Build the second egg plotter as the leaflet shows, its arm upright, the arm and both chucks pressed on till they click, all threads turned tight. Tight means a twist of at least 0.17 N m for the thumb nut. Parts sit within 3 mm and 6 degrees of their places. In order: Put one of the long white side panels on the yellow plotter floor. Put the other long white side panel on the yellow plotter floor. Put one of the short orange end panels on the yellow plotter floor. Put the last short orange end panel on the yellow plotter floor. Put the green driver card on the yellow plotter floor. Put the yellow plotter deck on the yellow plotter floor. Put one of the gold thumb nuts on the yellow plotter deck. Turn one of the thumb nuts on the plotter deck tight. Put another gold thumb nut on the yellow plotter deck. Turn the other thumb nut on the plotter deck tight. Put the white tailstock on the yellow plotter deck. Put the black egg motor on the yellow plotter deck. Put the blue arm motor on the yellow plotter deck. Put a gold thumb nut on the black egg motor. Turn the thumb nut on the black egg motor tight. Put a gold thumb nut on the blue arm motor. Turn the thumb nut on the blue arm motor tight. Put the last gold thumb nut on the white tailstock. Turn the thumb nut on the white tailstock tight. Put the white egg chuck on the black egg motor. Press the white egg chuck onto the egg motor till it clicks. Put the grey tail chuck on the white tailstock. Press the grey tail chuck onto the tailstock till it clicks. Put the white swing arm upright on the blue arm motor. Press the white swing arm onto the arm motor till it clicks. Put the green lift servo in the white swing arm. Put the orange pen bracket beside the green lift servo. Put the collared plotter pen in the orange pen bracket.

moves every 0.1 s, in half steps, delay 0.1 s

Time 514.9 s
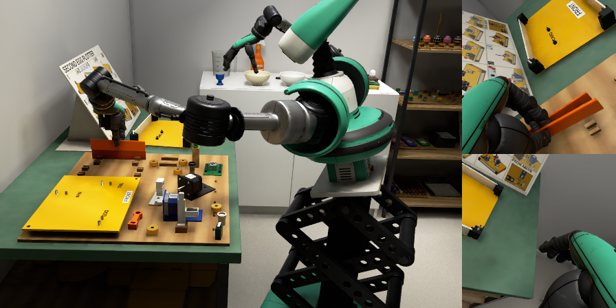C523 R513586660500600500404500529096t515488623i521606624m504606625r487607622l472604602e602579687 L425614544499600501500501400000t515461624i524448626m507447625r490458556l478458551e491576474

L549474580503504501500e496478514
L552482586
L553492587503504501500
L555504586
L551512584504502500500
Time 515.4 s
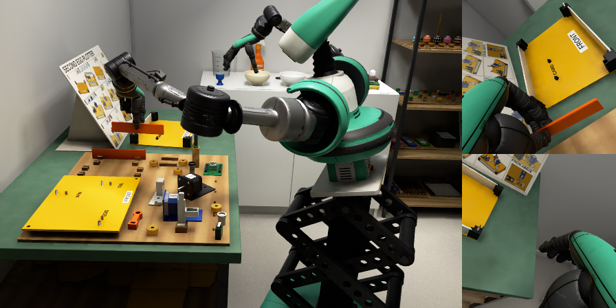C523 R513586660500600500404500529096t515488623i521606624m504606625r487607622l472604602e602579687 L437608563499600502498502400000t515461624i524448626m507447625r490458556l478458551e490572477

L547518577504502500500e488492524
L538526559
L528530544503502501500
L516526526
L508518511
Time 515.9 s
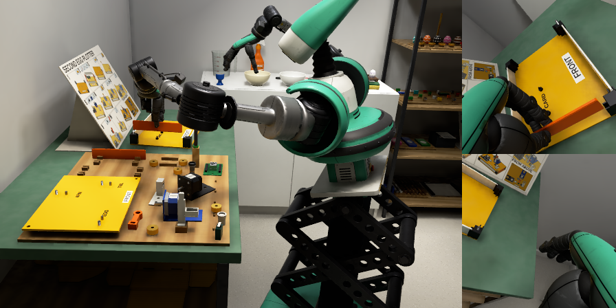C523 R513586660500600500404500529096t515488623i521606624m504606625r487607622l472604602e602579687 L448614581499600504496504400000t515461624i524448626m507447625r490458556l478458551e487572483

L503508501
hold
hold
hold
L501502502
L501506502t503479492i497510496r500499499
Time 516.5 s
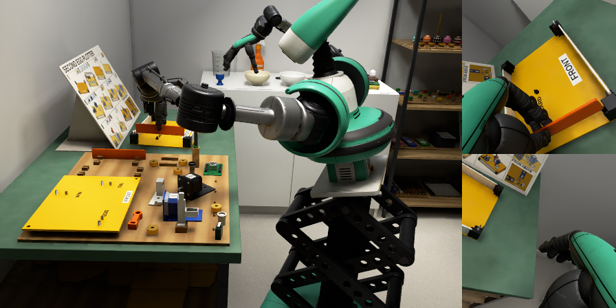C523 R513586660500600500404500529096t515488623i521606624m504606625r487607622l472604602e602579687 L449616582499600505496505400000t515461624i524448626m507447625r490458556l478458551e487572483

L501510502
L501512502
L500512500
L500510500
L500510500
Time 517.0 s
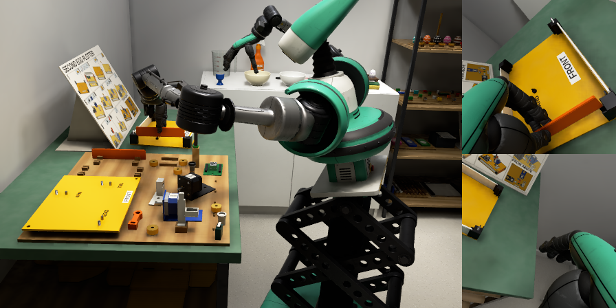C523 R513586660500600500404500529096t515488623i521606624m504606625r487607622l472604602e602579687 L449619583499600505496505400000t515460624i524447626m507446625r490457556l478458551e486573483

L500508500
L502506499
hold
hold
L500500500
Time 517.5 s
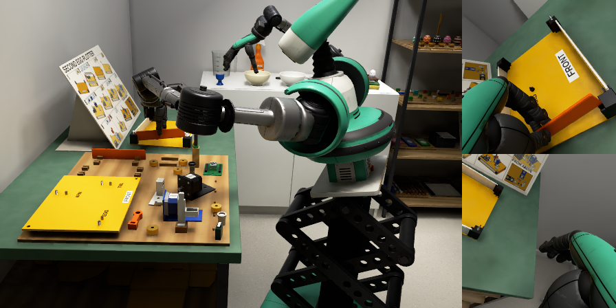C523 R513586660500600500404500529096t515488623i521606624m504606625r487607622l472604602e602579687 L449620583499600505496505400000t515460624i524447626m507446625r490457556l478458551e486574483

hold
L500496500
L500490500
L500484500
L500480500
L500478500
